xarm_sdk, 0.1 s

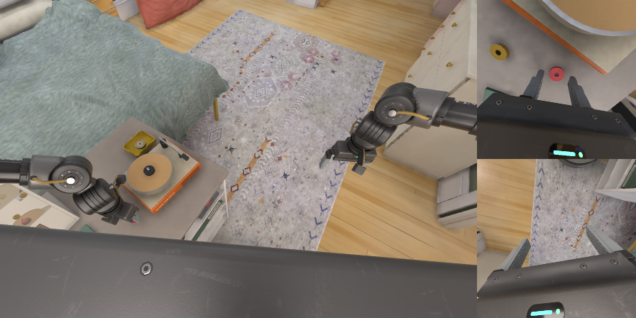R 482 -299 135, 1 -1 -100, 0 100 -1, 110. L 275 413 28, 1 0 -100, -22 -98 0, 48. Base. Camera 117 37 754, 51 2 -86, 8 -100 2
right.set_servo_cartesian([482.1, -299.1, 135.5, -179.6, 0.4, 180.0])
right.set_gripper_position(850)
left.set_servo_cartesian([275.3, 413.2, 28.3, -180.0, -0.3, -12.5])
left.set_gripper_position(370)
base.move(0.0, 0.0, 0.0)

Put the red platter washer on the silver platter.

right.set_servo_cartesian([482.2, -299.0, 135.5, -179.6, 0.4, 180.0])
left.set_servo_cartesian([275.8, 413.0, 18.6, -179.9, -0.3, -12.5])
base.move(0.0, 0.1, 0.0)
